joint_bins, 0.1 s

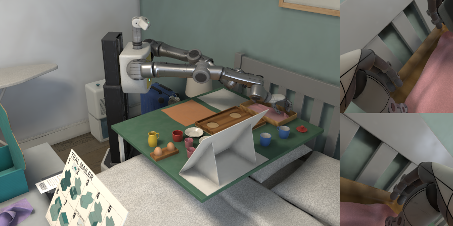R joints 94 27 -145 21 -156 -19 -48, 973 -288 50, 43 10 -90, 88 20 44, 31, tips 15 27 134, 25 74 135, 7 74 135, -11 74 131. L joints 98 -5 -104 31 67 -60 86, 851 -144 47, 20 5 -98, -95 -24 -21, 30, tips 15 -27 134, 25 -74 135, 6 -74 135, -11 -75 132. Torso joints 560. Base. Camera 449 -2114 978, -8 88 -47, 100 8 -1

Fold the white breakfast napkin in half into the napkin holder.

131 134 134 136 132 130 117 75 128 128 128 128 128 128 128 128 128 128 128 128 130 131 128 135 125 125 133 75 128 128 128 128 128 128 128 128 128 128 128 128 128 128 128 128
